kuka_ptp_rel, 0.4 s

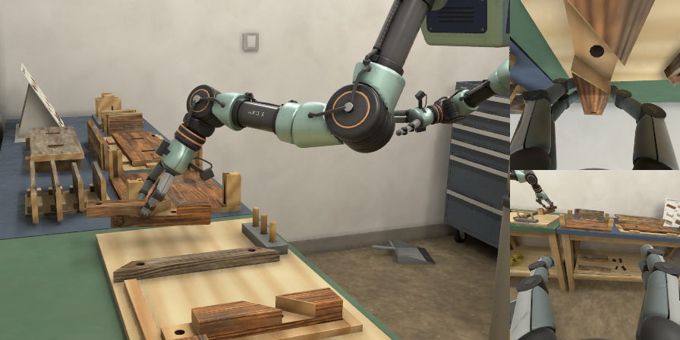R joints -16 49 64 -32 74 141, 405 -417 996, 58 80 -16, 81 -56 14, 126, tips 0 -75 146, 12 74 147, -12 74 147. L joints 2 28 91 2 -71 -39, 520 489 942, 38 40 -83, -73 69 0, 38, tips 0 27 145, 12 -28 146, -12 -27 146. Torso joints 877. Base. Camera -327 1313 1304, 56 -79 -24, -81 -58 1

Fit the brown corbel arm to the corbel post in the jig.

R: PTP_REL {A1 0.16, A2 -0.07, A3 -0.16, A4 -0.13, A5 0.09, A6 0.07}
L: PTP_REL {A1 -1.89, A2 7.30, A3 0.03, A4 1.53, A5 -10.65, A6 23.04}
L: GRIP(23.1)
